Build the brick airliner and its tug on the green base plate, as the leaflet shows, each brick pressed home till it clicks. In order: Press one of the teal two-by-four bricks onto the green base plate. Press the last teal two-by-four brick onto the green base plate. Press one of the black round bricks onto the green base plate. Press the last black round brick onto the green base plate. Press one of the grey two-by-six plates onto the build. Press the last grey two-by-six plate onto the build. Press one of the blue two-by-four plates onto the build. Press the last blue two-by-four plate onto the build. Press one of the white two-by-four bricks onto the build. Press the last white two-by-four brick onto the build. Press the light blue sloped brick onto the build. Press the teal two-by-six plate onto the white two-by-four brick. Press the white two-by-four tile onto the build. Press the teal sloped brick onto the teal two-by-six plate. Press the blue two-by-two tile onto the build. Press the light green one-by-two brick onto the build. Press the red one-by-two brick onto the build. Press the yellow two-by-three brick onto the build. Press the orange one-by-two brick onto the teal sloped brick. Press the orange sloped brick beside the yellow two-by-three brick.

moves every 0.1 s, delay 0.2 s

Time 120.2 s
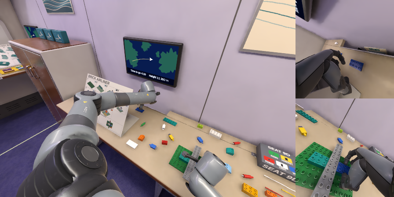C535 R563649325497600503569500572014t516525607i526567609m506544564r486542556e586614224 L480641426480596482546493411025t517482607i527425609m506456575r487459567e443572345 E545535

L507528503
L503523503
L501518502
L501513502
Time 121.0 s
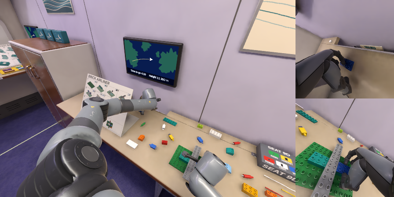C535 R563649326496600503569500572014t516525607i526567609m506544564r486542556e586614224 L482654427480596483546494411025t517482607i527426608m506456575r487459567e448579345 E545535

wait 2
R502508500t501509498i499490496 L504505495i500498502
R502504500t499500500i500499500 L507504490
R501502500t500499500i500501500 L510504485i500499502
R501501500t500498500i500502500 L512504482
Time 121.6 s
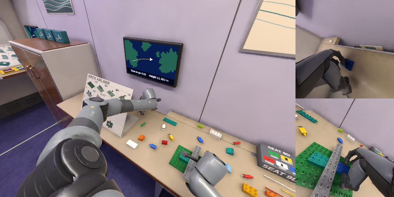C535 R563649325496600503569501572014t516525607i526567609m506544564r486542556e586614224 L483654426480597484546495411025t517482607i527425608m506456575r487459567e448579345 E545535

R501500500t500497500i500503500 L513504479
R501498500t500496500i500503500 L514505477e497498500
R501489500t501494500i501507500m500499504r500499504e505496501 L515505476i500501501
R504480496m500500506r500498506e508494499 L516505476
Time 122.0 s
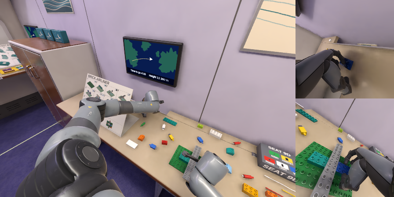C535 R563648325496600502569501572017t516523607i526568609m506544564r486542556e586614224 L487654419480597484546495411026t517482607i527424609m506456575r487459567e445579344 E545535

R517479480500502499500m500501507r500498507e512496484 L515505476i500502501
R530484463499505499500t500499501i500501500m500500506r500499506e516499466 L515505475
R537491454499507500500m500500505r500500504e516499455 L515505474
R539497452499508500500m500499504r500500503e513498450 L515505476
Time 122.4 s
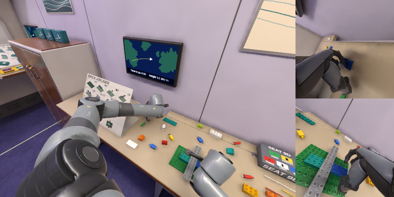C535 R567642321497600502570501571025t517518607i527575609m506544569r487540562e589612221 L494654409480597484546495411026t517482607i527424609m506456575r487459567e444578343 E545535

R539500451499509499500e511495449 L513505478
R539500451499510499500 L512505480i500501500
R539500452499510499500 L510505482
R539500452498509499500 L509505485
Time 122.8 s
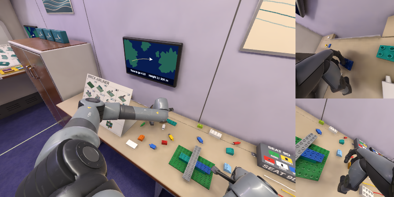C535 R583639300498600502578501563025t517517608i527575609m506544574r487540566e595611200 L500654400480597484546495411025t517482607i527425610m506456575r487459567e444579343 E545535

R537500454498508499500e502480451 L505505491
R534500458499506499500e501477454 L502504496
R526500469499504499500e499481465 L500501498
R516500480 L500497498
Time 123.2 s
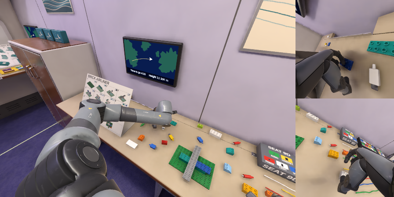C535 R600639279499600501586500551025t517517608i527575609m506543575r487540567e597605177 L503654395480597484546495411025t517482607i527425609m506456575r487459567e445581343 E545535

R508500491 L499490499
R503500497500501499500 L499483501500502500500
L498480503502510498500
R499501500 L496482506505518495500i500499499
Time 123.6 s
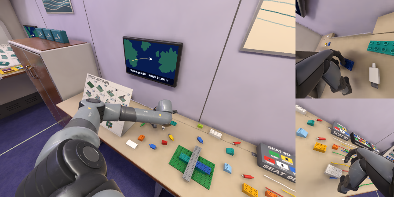C535 R609639269500600500588500548025t517517608i527575609m506543575r487540567e596598166 L503652394480596482546493411025t517482607i526426609m506456575r487459567e444579343 E545535

L494488507506523493500
L494493508505526492500
L494497509505527491500
L494499509504527491500
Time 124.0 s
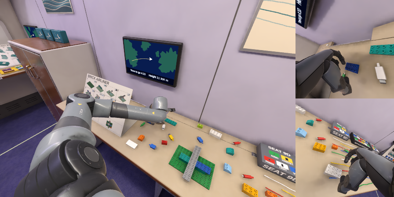C535 R609639269500600500588499548025t517517608i527575609m506543575r487540567e596599166 L502645397483598493524497403025t517482607i527425609m506456575r487459567e434572341 E545535

L493499510503525491500
L493499511502523491500
L494500509501517493500
L496500507501510496500
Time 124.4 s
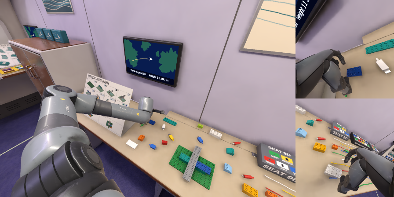C535 R609639269500600500588499548025t517517608i527575609m506543575r487540567e596599166 L500644401495600503484502401025t517482607i527425609m506456575r487459567e423561336 E545535

L498500504500505498500
hold
hold
hold
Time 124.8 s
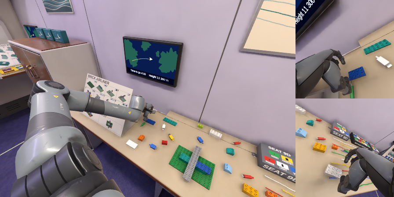C535 R609639269500600500588499548025t517517608i527575609m506543575r487540567e596599166 L498644404502600504467505406025t517482607i527425609m506456575r487459567e421556334 E545535

L506502497
L511505495
L512513495e506515505
L509522496e505519503
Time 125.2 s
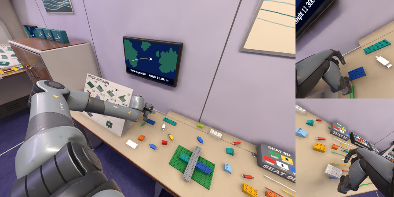C535 R609639269501600500588499548025t517517608i527575609m506543575r487540567e596599166 L499644403503600504467505406025t517482607i527425609m506456575r487459567e421557334 E545535

L505525498e506521503
L502522499e504517501
L500516500e502511500
L500510500t501498500i500502500
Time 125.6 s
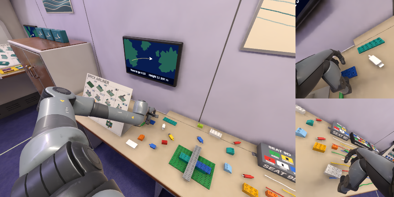C535 R609638269501600500588499548025t517517608i527575609m506543575r487540567e596599166 L503652402502600504467505406025t517482607i527425609m506456575r487459567e423564335 E545535

L500505500t501495500i500505500
L500503500
L499503500t500496501i499504501
Li500504501
